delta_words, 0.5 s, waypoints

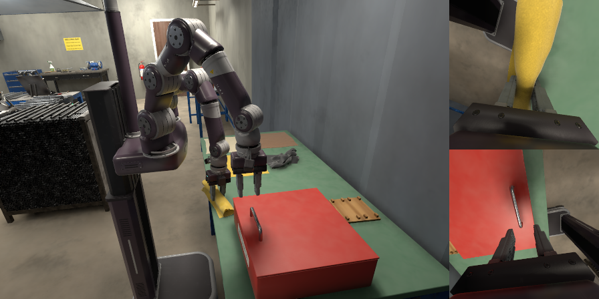R 53 416 642, 0 100 1, -99 0 -13, 40. L -57 615 917, -9 100 0, 92 8 37, 33. Base. Camera 631, -2 40 92, 100 4 0

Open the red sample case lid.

R right 0 L right 6 up 5 away 2 tipaway 0 close 10
